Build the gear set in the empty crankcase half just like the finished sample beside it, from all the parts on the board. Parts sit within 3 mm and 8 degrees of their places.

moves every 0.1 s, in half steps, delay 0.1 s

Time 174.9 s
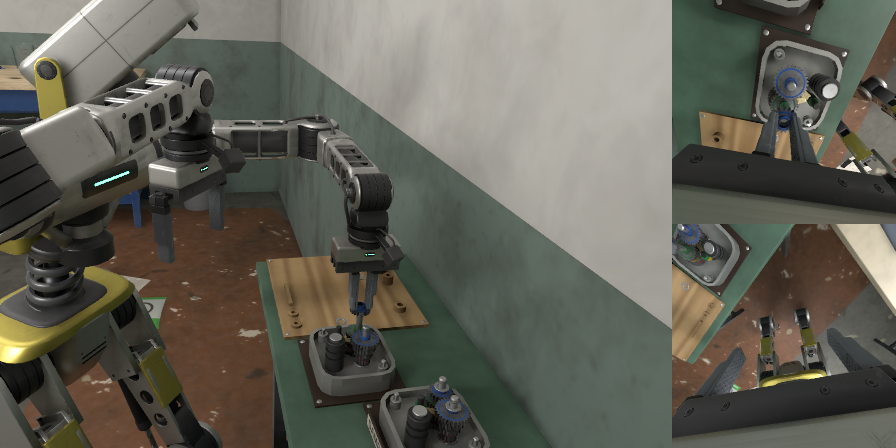C524 R454586423500600500463500407110e431541355 L519628452500600500403500477017e495570520

L500512498
L500508500
hold
hold
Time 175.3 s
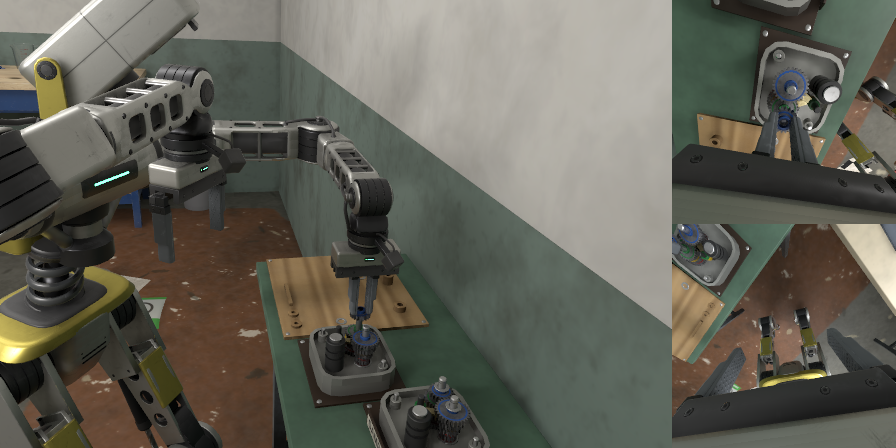C524 R454586423500600500463500407110e431541355 L519630451500600500403500477017e495571519

L500510500
L500518500
L500526500
L500528500
L500522500
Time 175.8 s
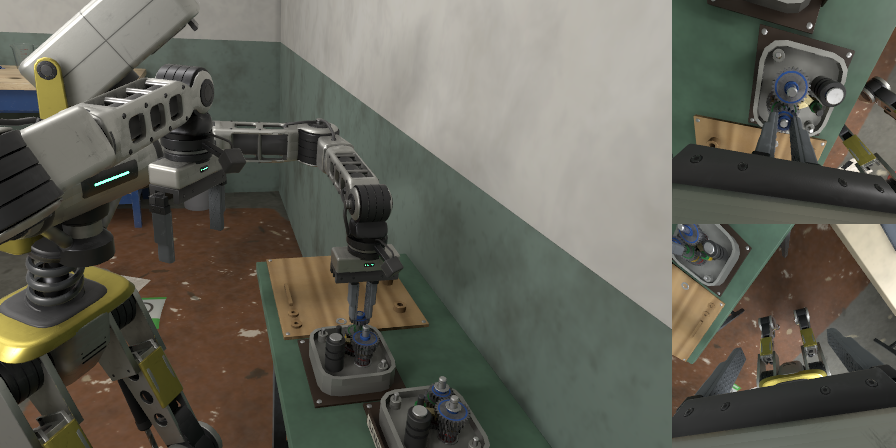C524 R454586423500600500463500407110e431541355 L519633451500600500403500477017e495573519

L500512500
L500504500
hold
hold
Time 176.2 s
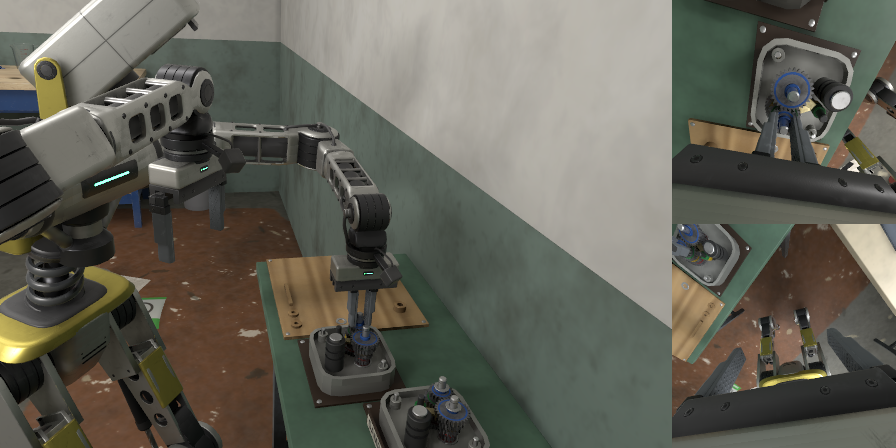C524 R454586423500600500463500407110e431541355 L519637451500600500403500477017e495574519

L500500500500500500511
hold
hold
hold
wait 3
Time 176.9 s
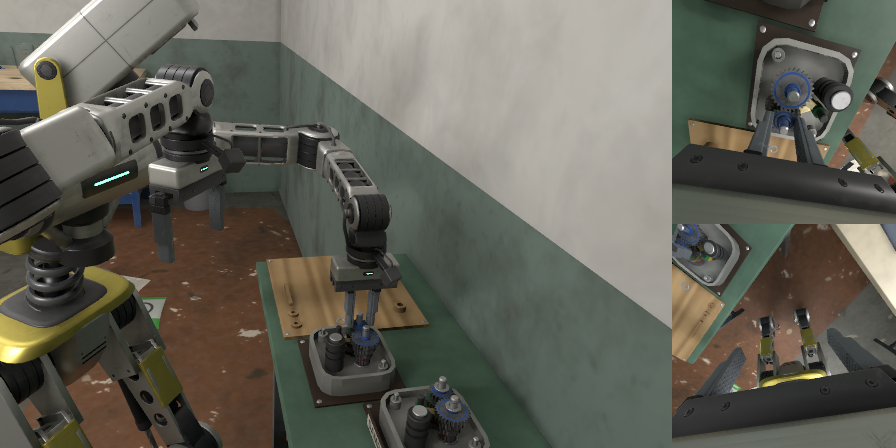C524 R454586423500600500463500407110e431541355 L519637451500600500403500477028e495574519

hold
L500480500
L499464506
L493470531
L486492560
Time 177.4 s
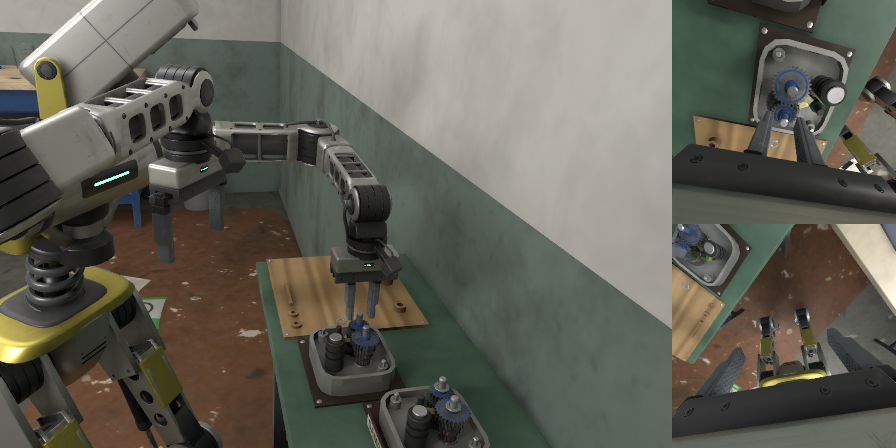C524 R454586422500600500463500407110e431541355 L519632452500600500403500477028e495572520

L481526582
L478554587500500500505
L479566581
L484562570
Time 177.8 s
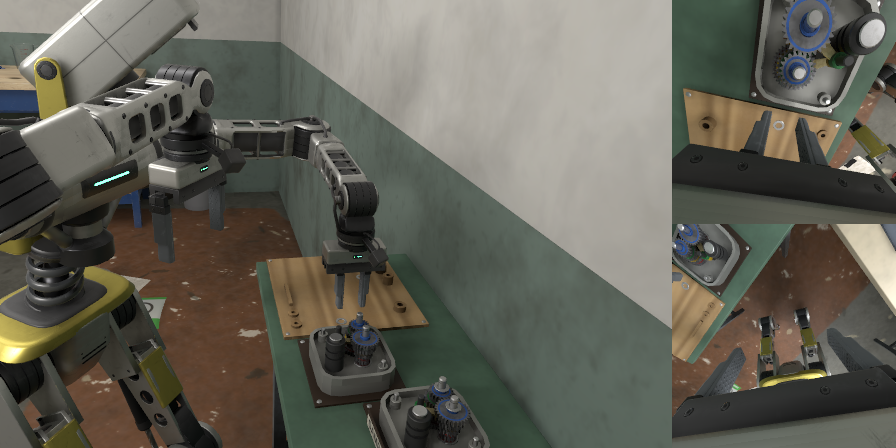C524 R454586423500600500463500407110e431541355 L515639469500600500403500477033e491574534

L488552551
L492538533
L494520515
L499508506
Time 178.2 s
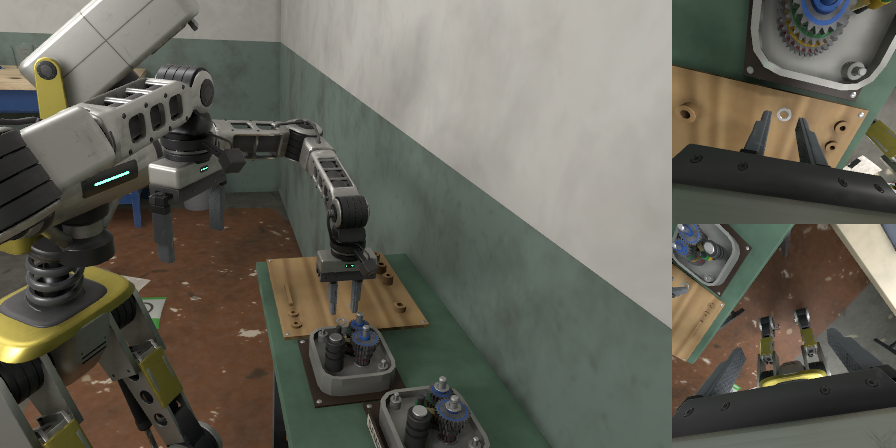C524 R454586423500600500463500407110e431541355 L513648478500600500403500477033e486578544

hold
hold
L500516500
L500530500
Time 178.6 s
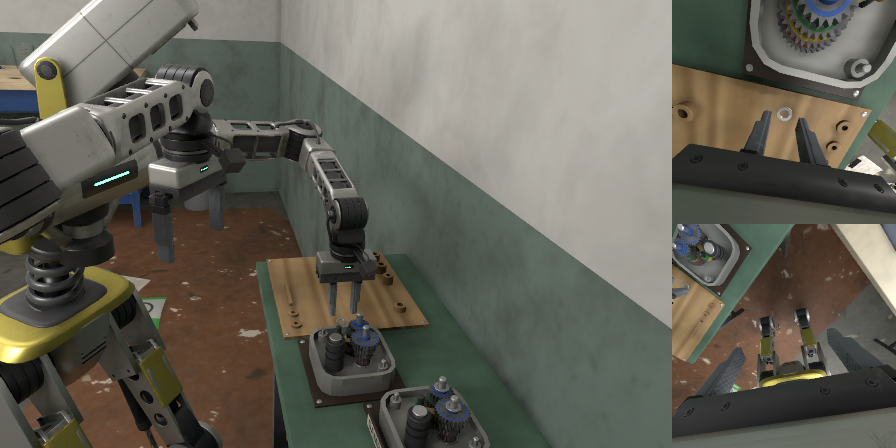C524 R454586423500600500463500407110e431541355 L513649479500600500403500477033e485578544

L498530500e504504493
L499520498
L500508498
L500504500
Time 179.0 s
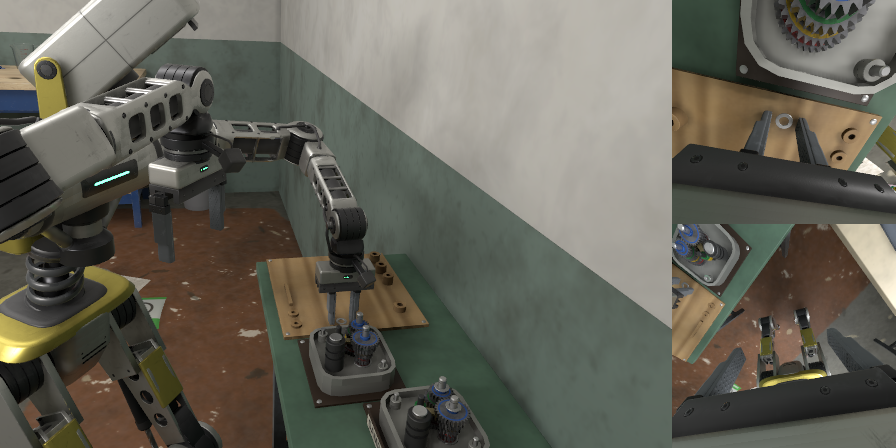C524 R454586423500600500463500407110e431541355 L513655479500600500403500477033e486579543

L502502500500500500467
hold
L500502500
hold
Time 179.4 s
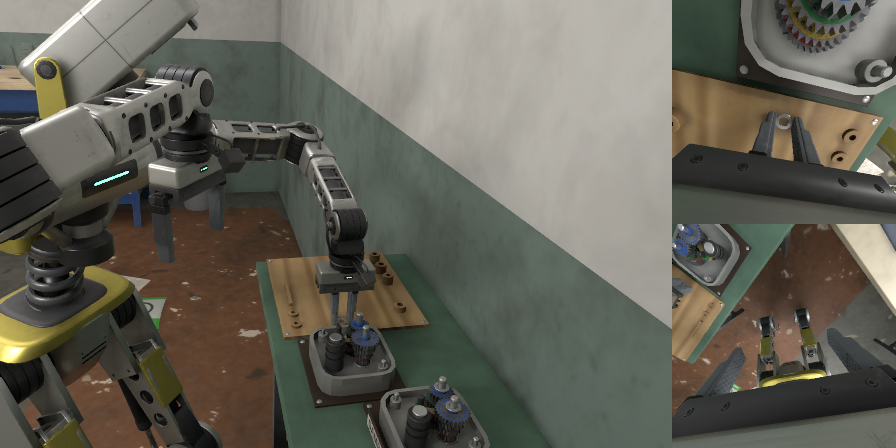C524 R454586423500600500463500407110e431541355 L513655479500600500403500477022e486579543

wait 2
L500480498
L502458492
L505428479
L509410463
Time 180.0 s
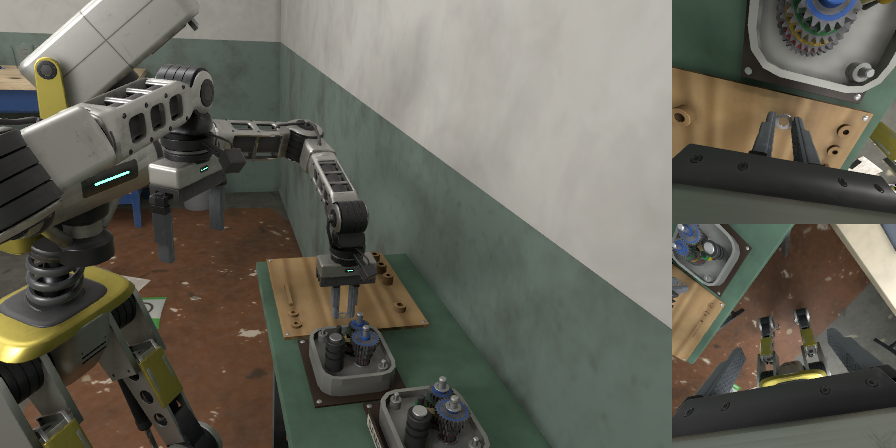C524 R454586423500600500463500407110e431541355 L513651478500600500403500477022e486578543

L515406436
L520416412
L524442395
L525468393
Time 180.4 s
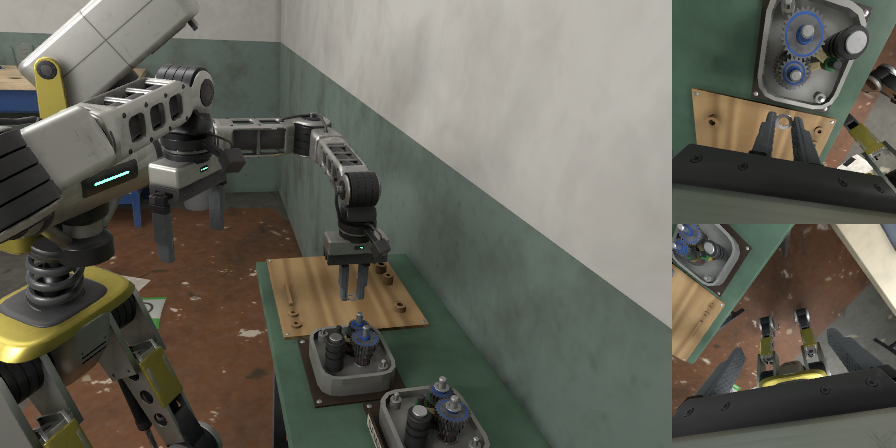C524 R454586423500600500463500407110e431541355 L517630463500600500403500477022e491572534

L520492412
L514504442
L508508473
L504504493
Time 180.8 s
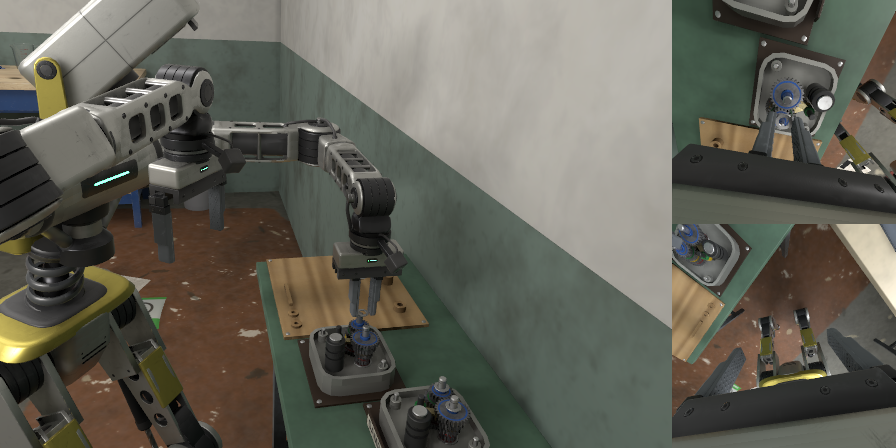C524 R454586422500600500463500407110e431541355 L520629447500600500403500477022e496571515

hold
hold
L504504484
L507506469e506498466
L506508473e502498472
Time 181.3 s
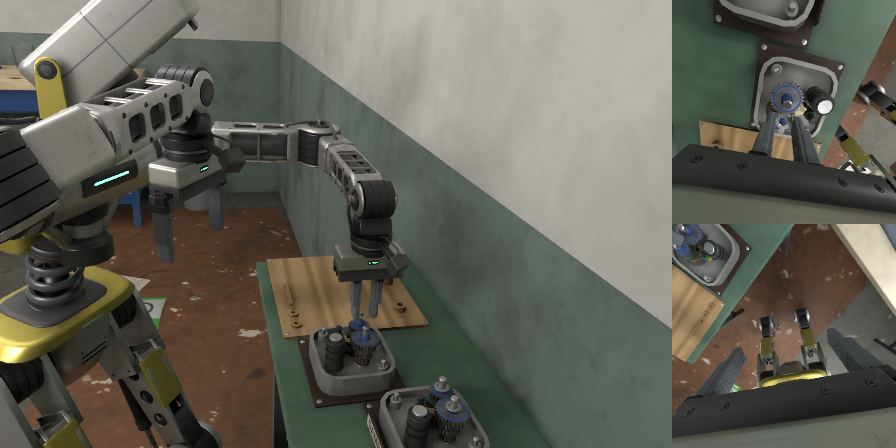C524 R454586423500600500463500407110e431541355 L521629445500600500403500477022e496571513

L503508486e501500486
L501512496
L500514498
hold
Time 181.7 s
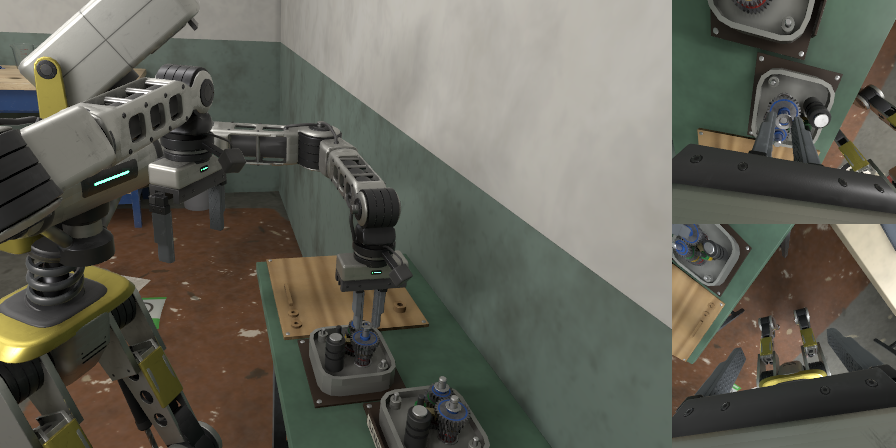C524 R454586423500600500463500407110e431541355 L522631441500600500403500477022e497572509

hold
hold
L500510500
L500518500
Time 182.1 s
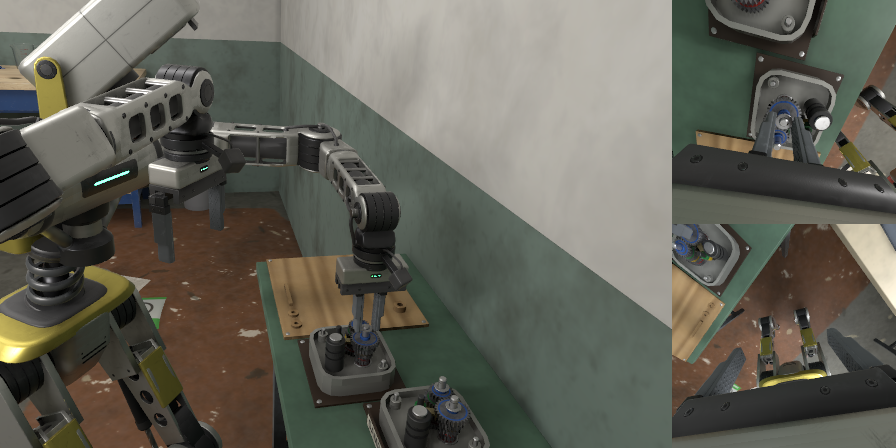C524 R454586423500600500463500407110e431541355 L522632441500600500403500477022e497572509

L500518500
L500512498
hold
hold
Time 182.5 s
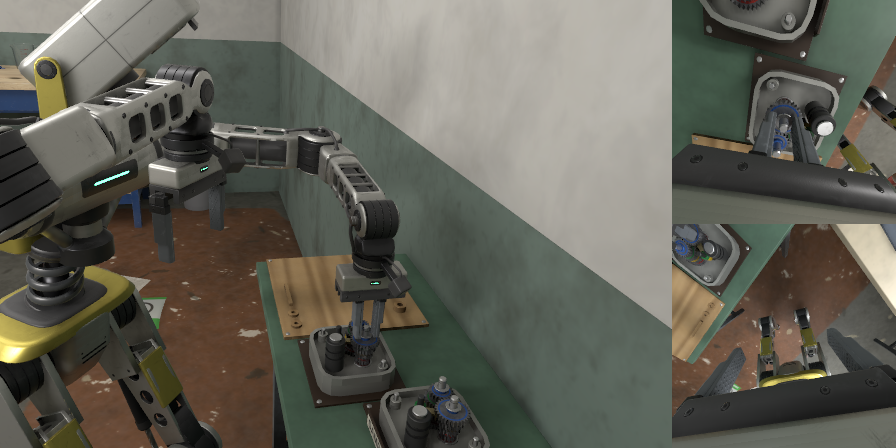C524 R454586423500600500463500407110e431541355 L522636441500600500403500477022e497574509

hold
L500500500500500500510
L500500500500500500508
hold
hold
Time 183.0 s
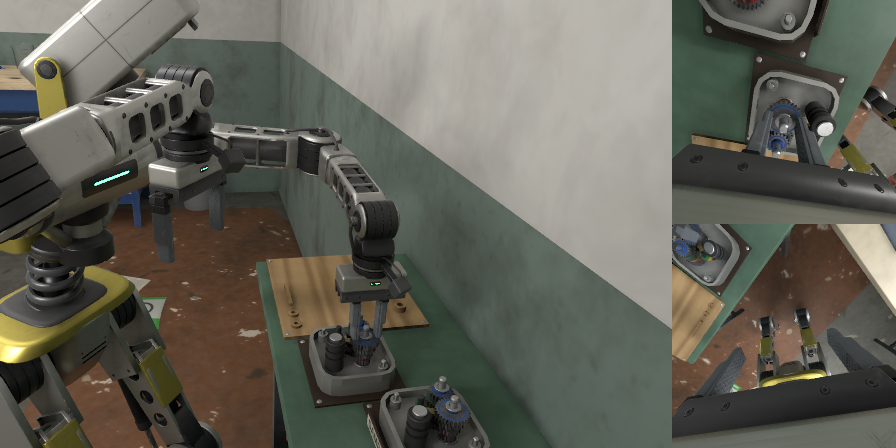C524 R454586423500600500463500407110e431541355 L522636441500600500403500477030e497574509

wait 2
L500476502
L501450506
L501432533
L501428566
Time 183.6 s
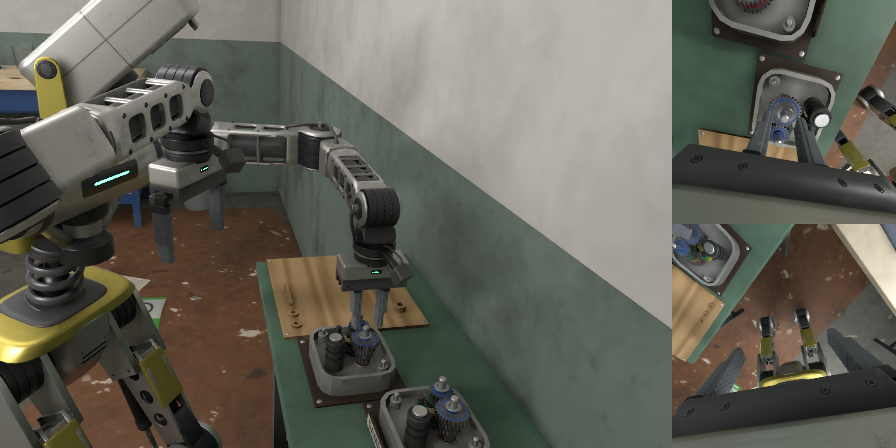C524 R454586422500600500463500407110e431541355 L522629442500600500403500477030e497571509

L504440597
L503460618
L505482630
L504496632501500502503
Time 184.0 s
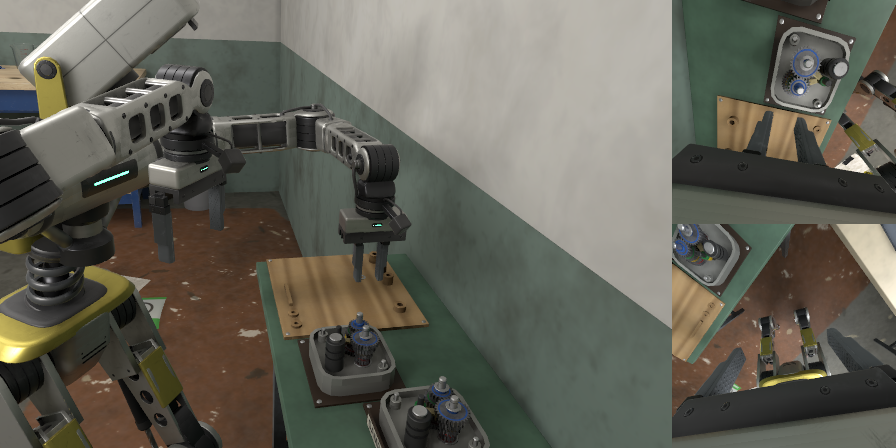C524 R454586423500600500463500407110e431541355 L522618464501600500403500477030e493566527

L504512632
L505524630500500500500
L505538628
L504550624
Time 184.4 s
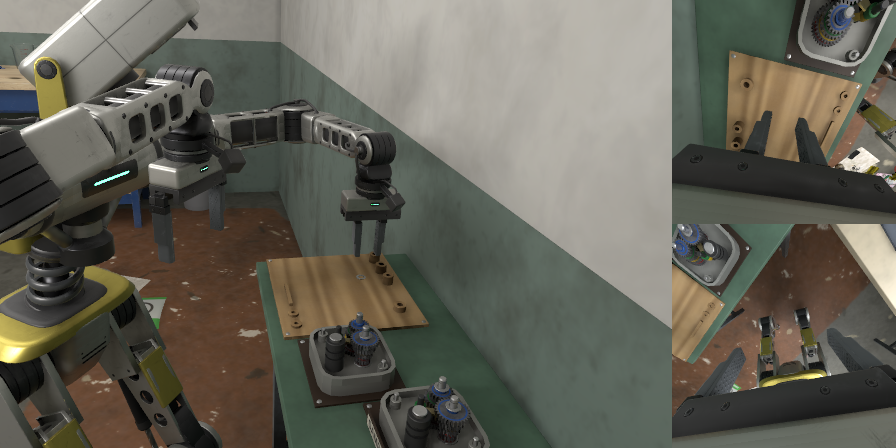C524 R454586423500600500463500407110e431541355 L524621492500600499403500477033e483569549

L504562616
L504572608
L503580593
L502582579
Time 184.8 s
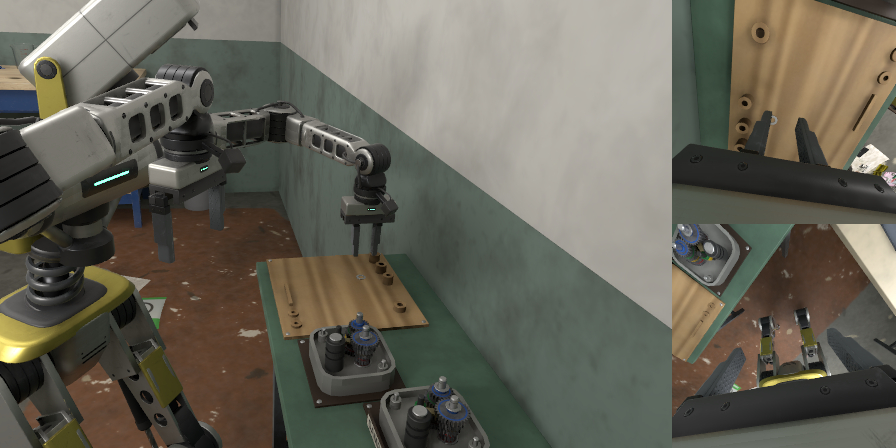C524 R454586423500600500463500407110e431541355 L524633514500600499403500477033e470572562

L501572556
L503554533
L501530515
hold
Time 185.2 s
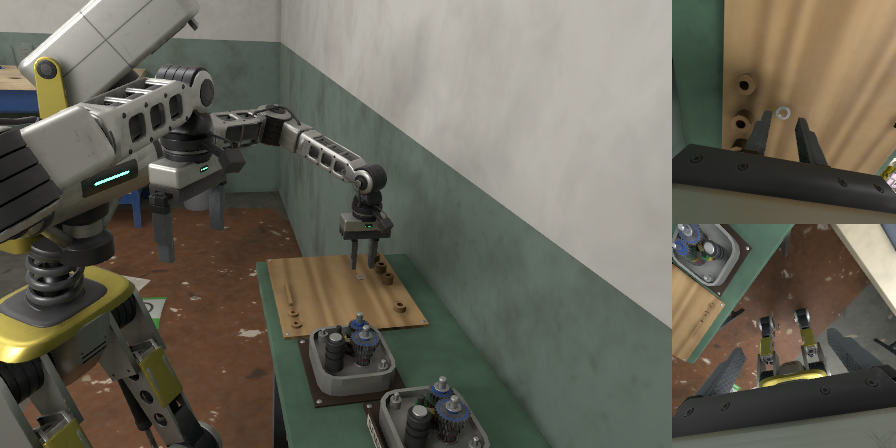C524 R454586423500600500463500407110e431541355 L525649527500600500403500477033e466575565

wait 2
L500500500
L500502500
L500516498e509494496
L500530498e510500492
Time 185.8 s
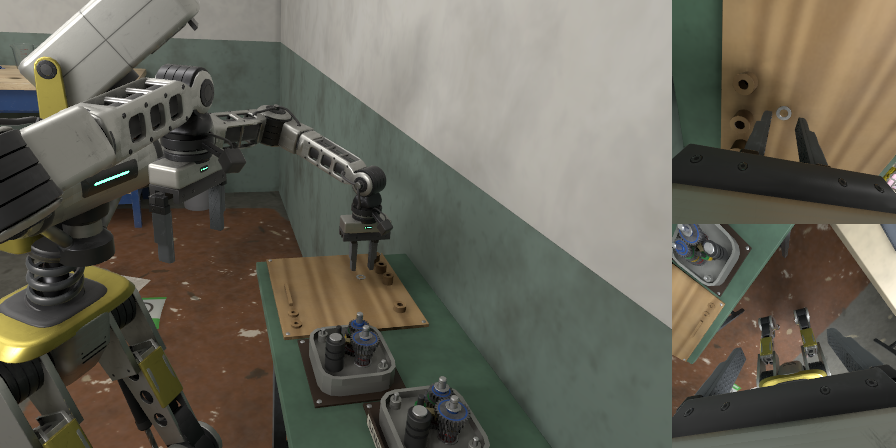C524 R454586423500600500463500407110e431541355 L525649527500600500403500477033e466575565

L502528500
L500522502
L500510500
hold
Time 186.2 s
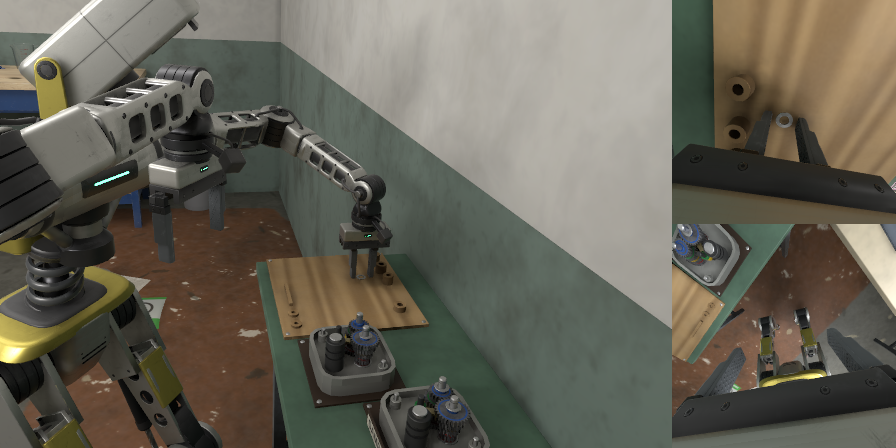C524 R454586423500600500463500407110e431541355 L525655527500600500403500477033e468575564

hold
L500500500500500500467
hold
hold
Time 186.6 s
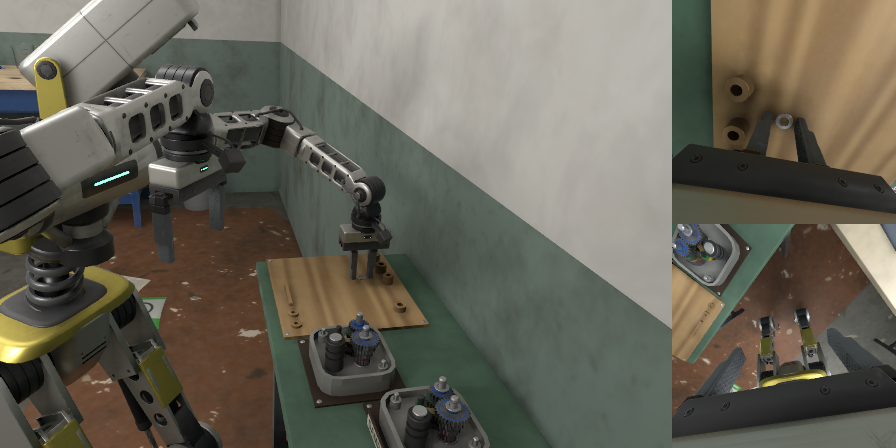C524 R454586423500600500463500407110e431541355 L525655527500600500403500477021e468576564

hold
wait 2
L500482498
L499462496
L498438481
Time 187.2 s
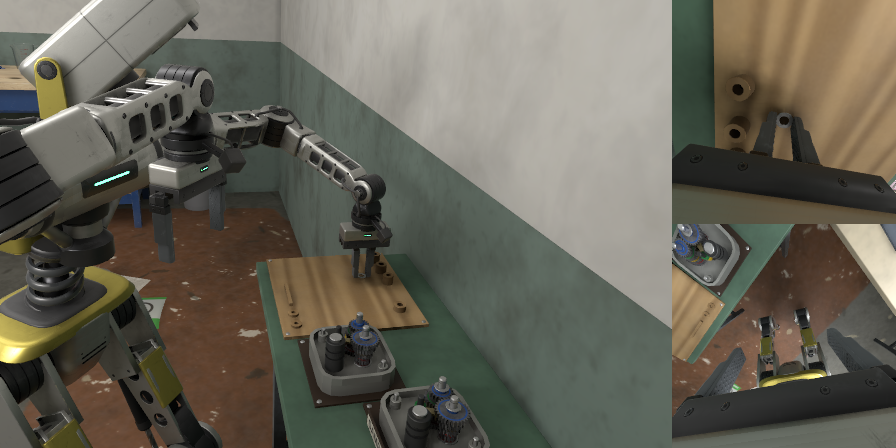C524 R454586423500600500463500407110e431541355 L525652526500600500403500477020e467575564

L498424465
L495422435
L492428410
L490440393
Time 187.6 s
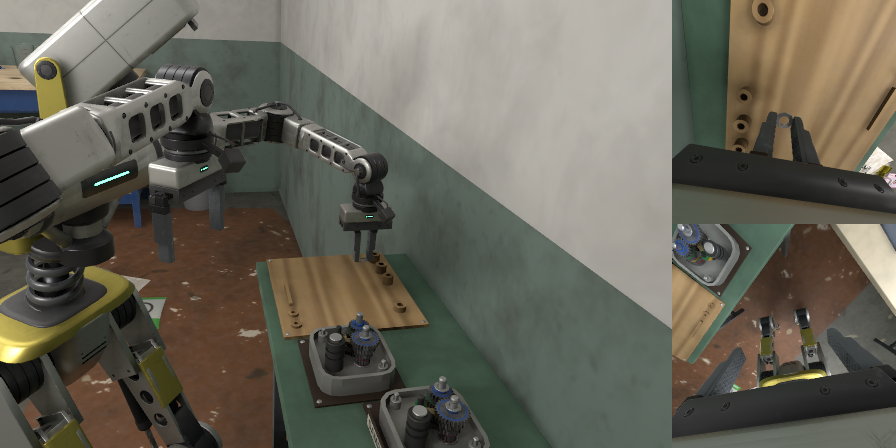C524 R454586423500600500463500407110e431541355 L524639519500600500403500477020e468573564

L490454385e555486449
L489470378e562488436
L490480376e558490425
L488488376e558496419
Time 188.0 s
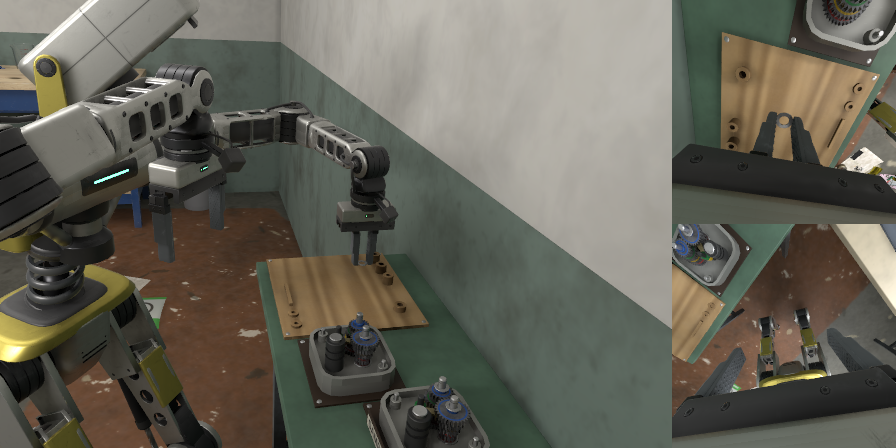C524 R454586423500600500463500407110e431541355 L521628491500600500403500477020e479570553

L487492378e553494412
L488498384
L491504397
L493510422
